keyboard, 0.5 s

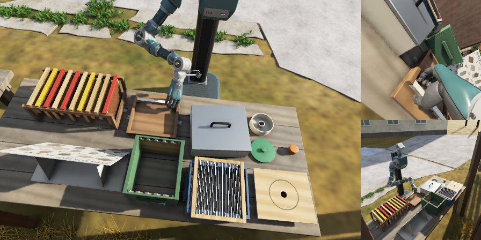R 9 1011 688, -31 95 0, 2 1 -100, 36, tips 15 21 124, 21 72 125, 4 72 125, -13 73 122, -28 75 109. Base. Camera 1052, 4 87 49, 100 -5 0

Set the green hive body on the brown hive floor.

> r112
